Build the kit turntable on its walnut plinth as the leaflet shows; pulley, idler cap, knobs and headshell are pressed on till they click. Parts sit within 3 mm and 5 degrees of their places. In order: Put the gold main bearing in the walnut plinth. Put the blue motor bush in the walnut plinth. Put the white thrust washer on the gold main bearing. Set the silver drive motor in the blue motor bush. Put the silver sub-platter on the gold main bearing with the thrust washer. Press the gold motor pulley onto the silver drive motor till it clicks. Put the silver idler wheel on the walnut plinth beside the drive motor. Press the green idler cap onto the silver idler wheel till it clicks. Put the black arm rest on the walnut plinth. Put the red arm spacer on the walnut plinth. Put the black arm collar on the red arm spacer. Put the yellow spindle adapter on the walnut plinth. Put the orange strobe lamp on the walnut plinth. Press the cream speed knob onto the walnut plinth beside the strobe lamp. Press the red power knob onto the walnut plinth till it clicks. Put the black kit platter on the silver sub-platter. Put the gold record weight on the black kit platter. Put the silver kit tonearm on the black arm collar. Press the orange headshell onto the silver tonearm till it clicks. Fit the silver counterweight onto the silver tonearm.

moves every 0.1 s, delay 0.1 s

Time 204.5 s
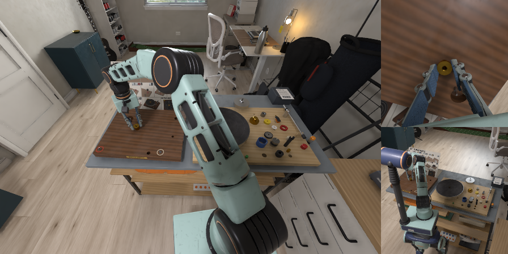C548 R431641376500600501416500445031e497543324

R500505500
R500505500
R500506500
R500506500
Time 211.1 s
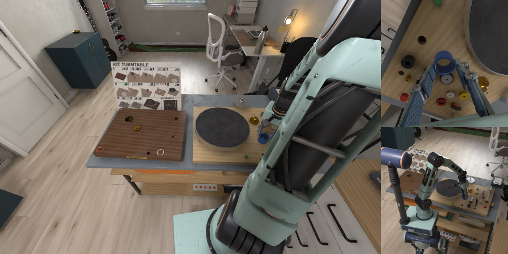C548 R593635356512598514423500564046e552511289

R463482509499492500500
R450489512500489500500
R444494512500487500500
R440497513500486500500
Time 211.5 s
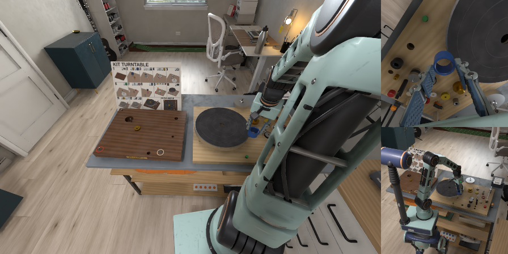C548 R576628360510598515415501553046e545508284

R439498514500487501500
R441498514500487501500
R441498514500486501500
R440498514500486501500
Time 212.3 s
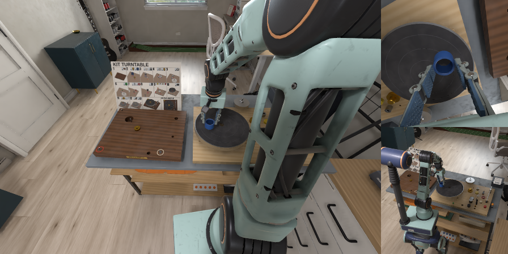C548 R524626372504598517401501515046e535508287

R440498513500486501500e492508519
R440498514500486501500e491509521
R440498514500487501500e488510522
R440498514501487501500
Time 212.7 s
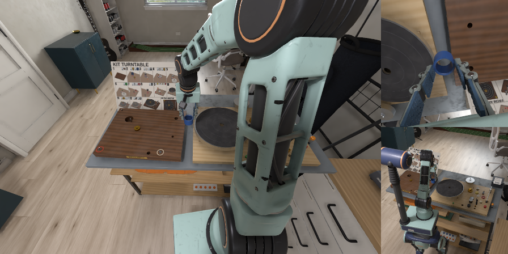C548 R497625378500599517400501494046e530511296

R440498514501486501500
R440498513500486501500
R439498513500486501500
R440498514501487500500
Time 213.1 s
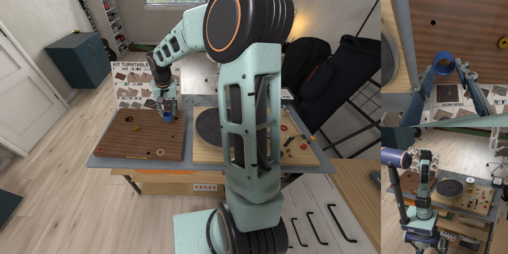C548 R468624384495599516404500471046e520520309

R441498513501487501500
R439498513501486501500
R440498514501486501500
R440498514501487501500
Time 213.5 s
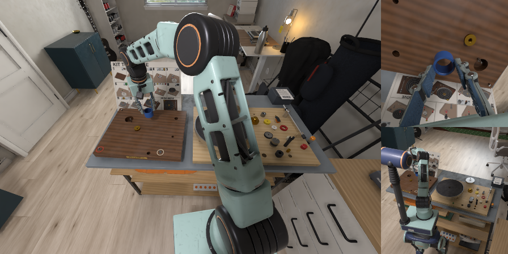C548 R445623389492599515411500454046e511528317

R441499514501487501500
R445503512501488501500
R454508511501490501500
R469512508501493501500
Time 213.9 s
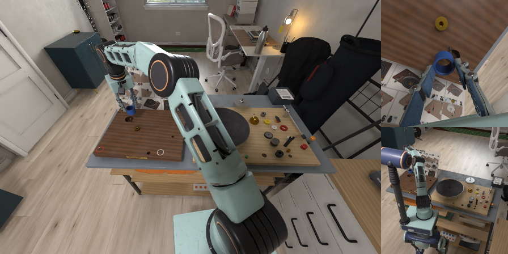C548 R421624394490599513421500439046e494546325

R484514504
R494508502501499501500
R499502501
hold
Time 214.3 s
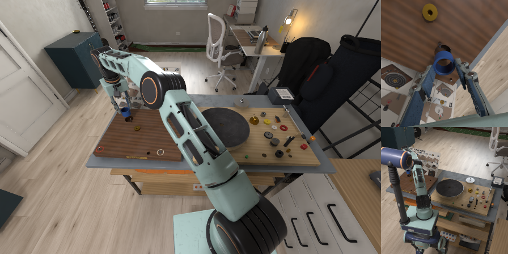C548 R414628396488598513424500435046e486557326

hold
hold
R500502500
R500505500
R500507500
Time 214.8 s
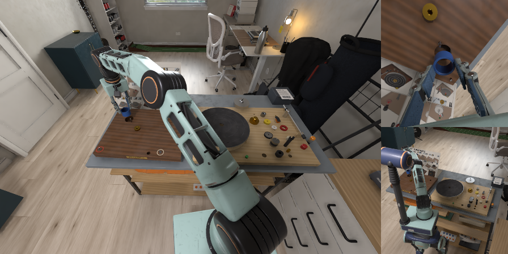C548 R414629396488598513424499435046e487556327

R500506501
R501505500
R500505500
R500505500
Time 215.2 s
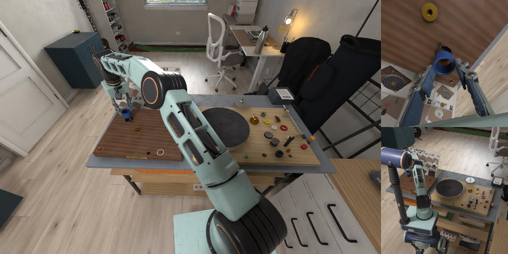C548 R414632396488598513424500435046e487557327

R500506500
R500506500
R500505500
R500505500
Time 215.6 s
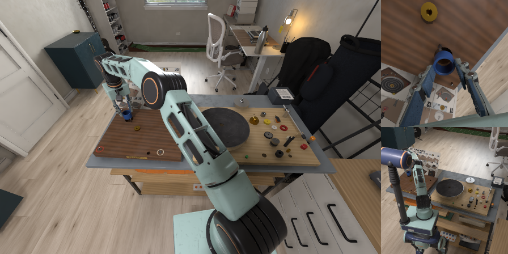C548 R414634396488598513424500435046e487557327

R501506500
R501506500
R500506500
R500505500
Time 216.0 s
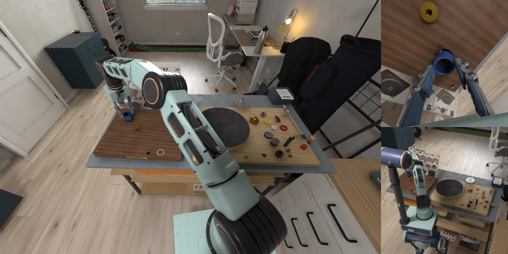C548 R414637396488598513424500435046e487558327

R500506500
R500506500
R500506500
R500506500
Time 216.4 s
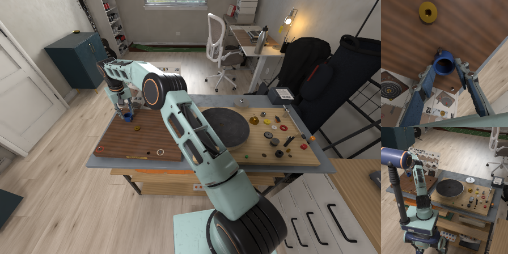C548 R414639396488598513424500435046e487558328

R500506500
R500506500
R500506500
R500505500
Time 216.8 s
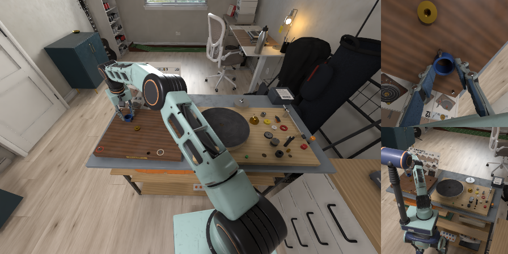C548 R414642395488598513424500435046e487559328

R500505500
R500505500
R500505500
R500506500
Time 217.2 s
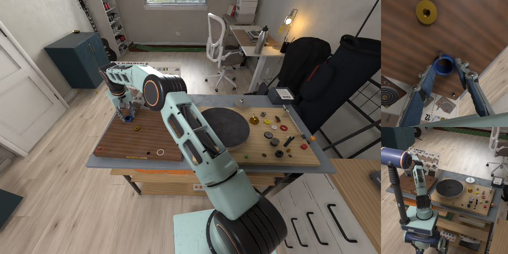C548 R414644396488598513424500435046e487560328

R500505500
hold
hold
R500501501
hold
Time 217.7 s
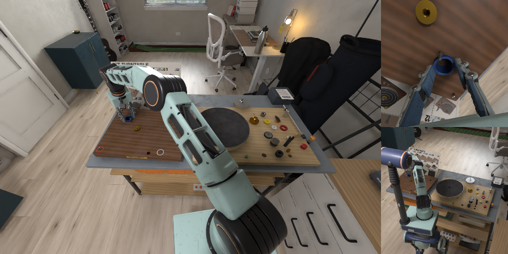C548 R414644396488598513424500435046e486560329

hold
hold
R500500500
hold
hold
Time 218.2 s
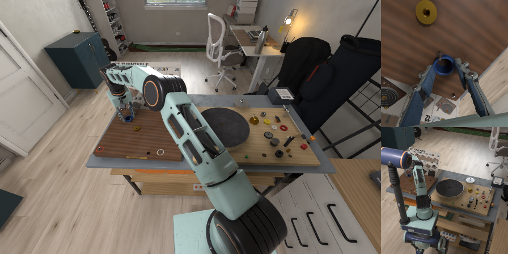C548 R414644396488598513424500435046e487560328

hold
R500500500500500500514
R500500500500500500509
hold
hold
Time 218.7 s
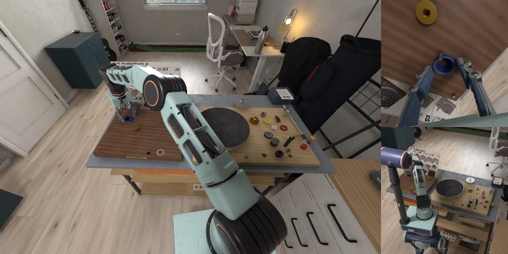C548 R414644396488598513424500435055e487560328

R500499500
R500492500
R500484500
R502476500
R506474500500501500489
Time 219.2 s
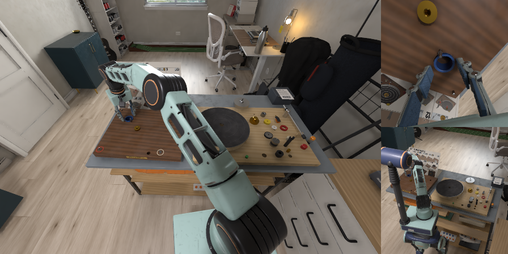C548 R414641396488598513424500435055e487559328

R520478499499502500500
R535485498499503500500
R549492498499505499500
R557497497498506499500
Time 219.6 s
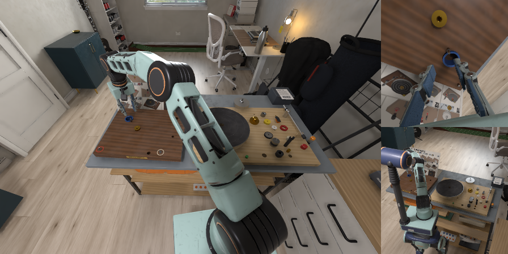C548 R423632395488598513422499437044e494549326

R560500496498506499500
R562501496498506499500
R562502496498506499500
R561502496497506499500
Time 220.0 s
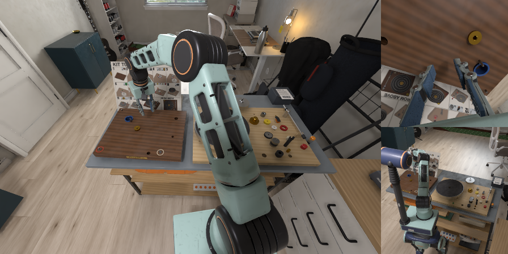C548 R448631394491599513417499444044e510534323

R561501496497506499500
R562501496498507499500e532485490
R561502497498507499500
R562502497498506499500
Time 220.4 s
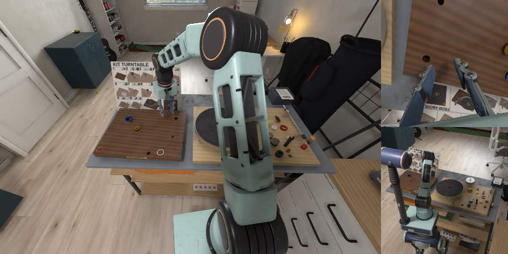C548 R475632392492599511412498453044e524526318

R561501497498506499500
R562501496498506499500
R561502496498506499500
R562502496498507499500
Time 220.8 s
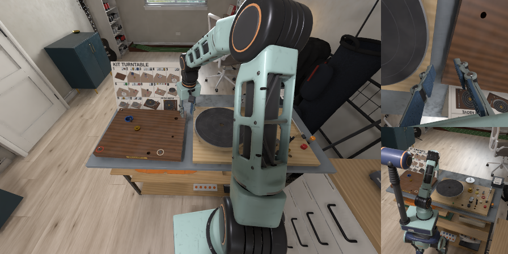C548 R502633391494599509408498461044e536522313

R561502496498507499500
R561502497498506499500
R561502497498506499500
R562502497498506499500
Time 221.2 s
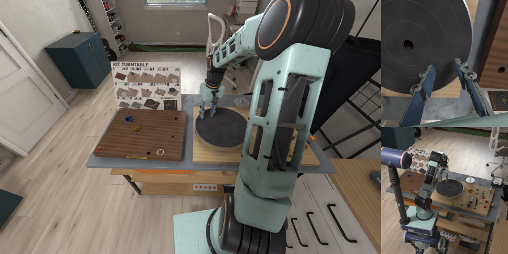C548 R529634389495600507405498470044e545520310

R561502496498506499500
R561502496499506498500
R561502497499506498500e523506499
R561501497498507499500
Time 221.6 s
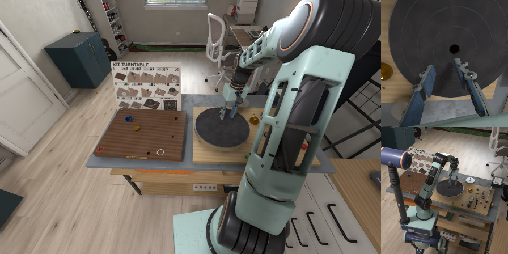C548 R556635388497600505402498479044e554521308

R561502497498507499500
R561502497499506499500
R562502496499506499500
R562502496499506499500
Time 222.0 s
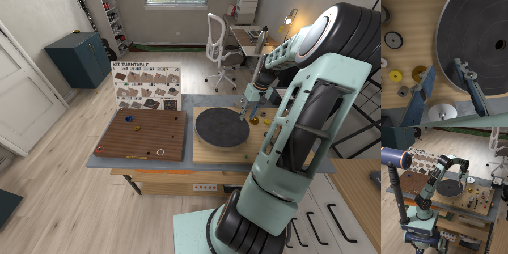C548 R583635387498600503401499489044e564525309

R561503497499506499500
R560505497499506499500
R553511497499506499500
R543516497499505498500
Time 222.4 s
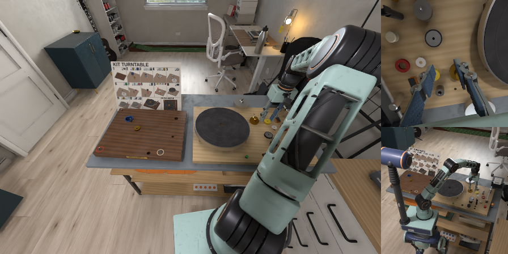C548 R612637385499600501400499499044e577535312

R527519499
R513517499500501499500
R504511500
hold
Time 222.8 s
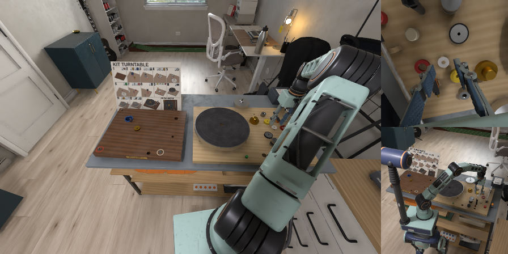C548 R622644384500600500400500503044e581541314

R499500500
hold
R500501500
R500505500
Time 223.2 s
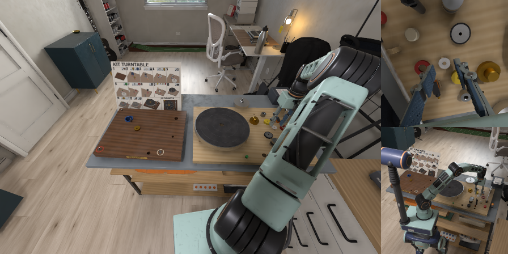C548 R622645384500600500400500503044e581541314

R500510499
R500511499
R500510500500501499500
R500506500
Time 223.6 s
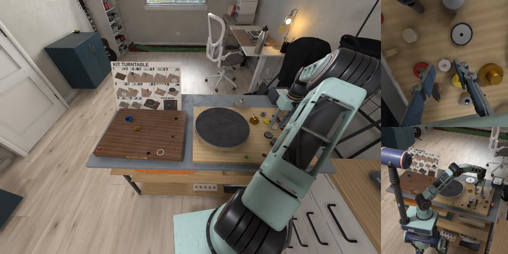C548 R622648384500600500400500503044e582542315

R500503500500500500500
hold
R500500500
R500499500500500500473
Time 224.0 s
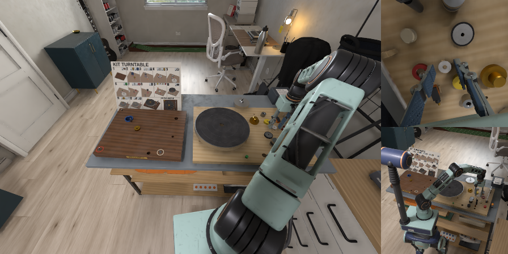C548 R623650384501600500400501503044e582543315

hold
R500500500
hold
hold
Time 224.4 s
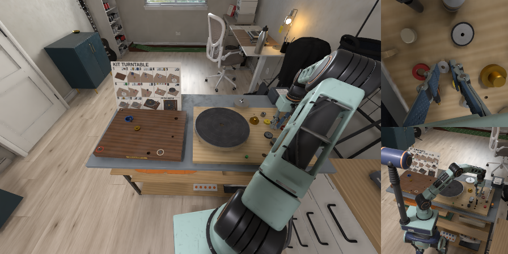C548 R623650384501600500400501503017e582543315

hold
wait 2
R500495500500501500523
R501492500500504499500
R501492500501509499500
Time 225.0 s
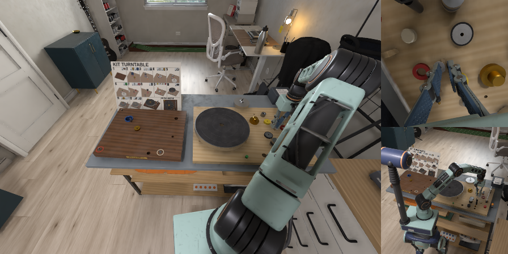C548 R623648384501600500400501505019e582542315

R501497500501514499500
R502498500501519499500
R502497500501522499500
R503497500501524498500
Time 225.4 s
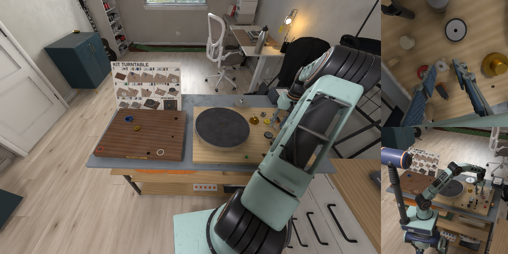C548 R623647384503600501404502528040e580540315

R503497500502524498500
R503497500502524499500e496497500
R503497500502523499500
R502498500501523498500
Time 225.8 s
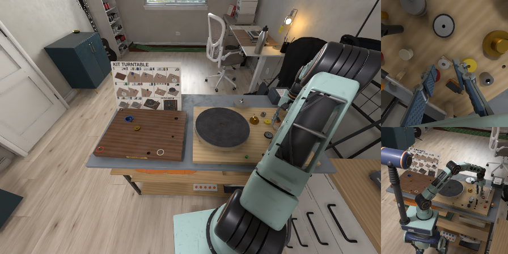C548 R625645384505600503420503560040e577539316

R501499500501522498500
R502499500501520499500
R502499500501518499500
R502499500501517499500
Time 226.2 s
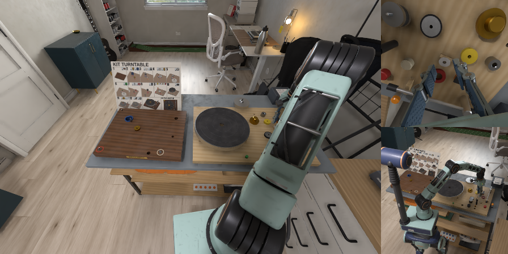C548 R625645384508600502444503583040e574538318

R501499500501517499500
R501500499501517499500
R501500499501517499500
R501499500502517499500
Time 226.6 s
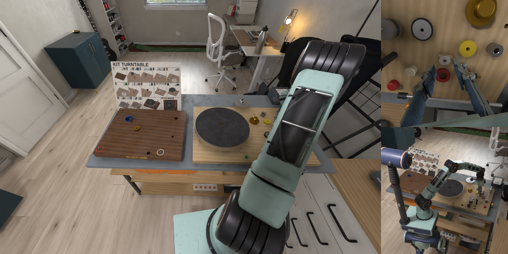C548 R626645384510600501467502594040e571538319

R502499500501517498500
R502500500501517498500
R501500501501515499500
R501500500501512500500
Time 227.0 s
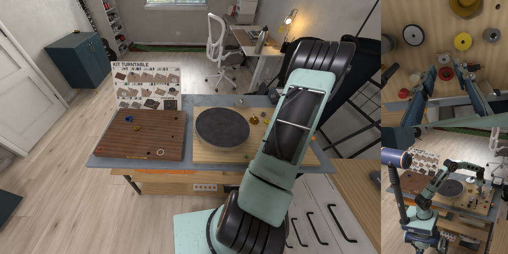C548 R627644384512599501492500600040e569538321

R501500500501509500500
R501500499500505499500
hold
hold
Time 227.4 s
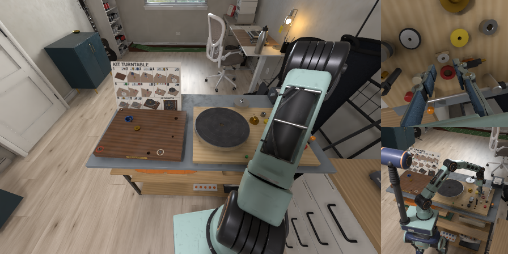C548 R627644384513599500503500600040e568539322

hold
R499507500500500498500
R498514500500500496500
R498514500
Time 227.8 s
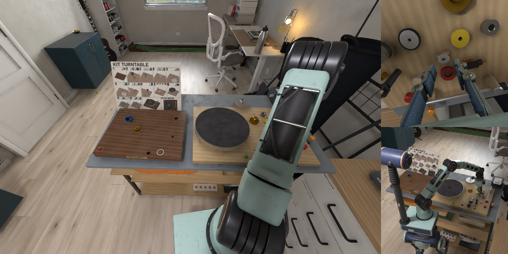C548 R626646384515599500503500600040e567539322

R500511500
R501507500
hold
R500501500
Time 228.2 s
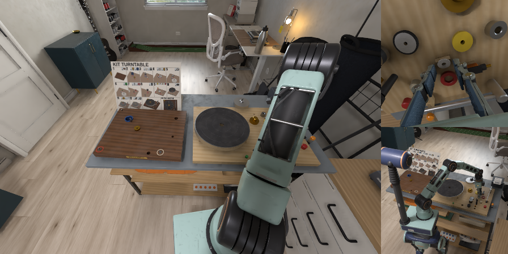C548 R626651384516599500503500600040e566540324

R500500500500500500491
hold
hold
hold
R500500500500500500493
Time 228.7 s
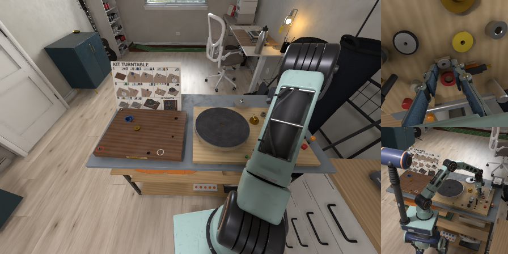C548 R626651384516599500503500600031e566540324

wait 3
R500500500500500500496
hold
hold
R500490500
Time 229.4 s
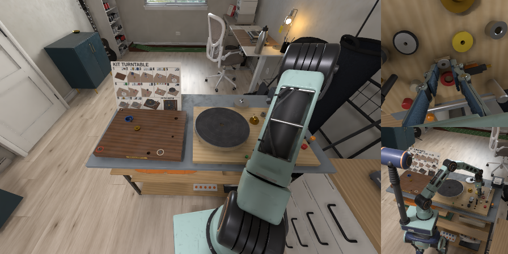C548 R626651384516599500503500600028e566540324

R499479500500500499500
R497471500500499499500
R492471499500498500500
R479476499500494500500
